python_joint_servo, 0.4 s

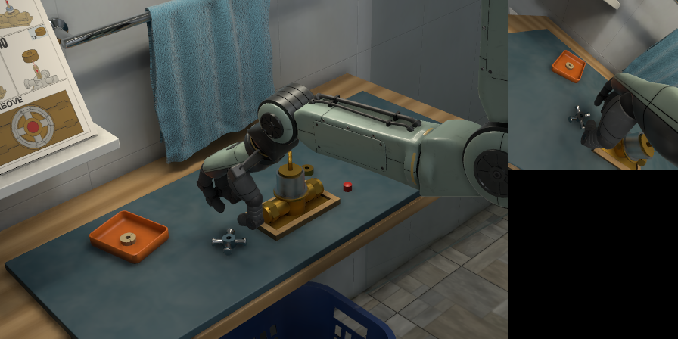R joints 12 -11 99 -4 -51 6, 492 -80 66, 0 -1 -100, 96 -28 0, 22, tips 22 27 129, 22 84 130, 8 52 89, -13 48 80. Torso joints 786. Camera -98 792 814, 45 -72 -53, -87 -50 -6
arm.servo_j([0.211, -0.198, 1.723, -0.067, -0.884, 0.097])
arm.gripper.move(0.022)
arm.move_thumb(0.022, 0.027, 0.129)
arm.move_index(0.022, 0.084, 0.130)
arm.move_middle(0.008, 0.052, 0.089)
arm.move_ring(-0.013, 0.048, 0.080)
torso.move(0.786)

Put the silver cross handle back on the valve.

arm.servo_j([0.190, -0.190, 1.696, -0.069, -0.867, 0.115])
arm.move_index(0.023, 0.085, 0.130)
arm.move_ring(-0.013, 0.048, 0.079)
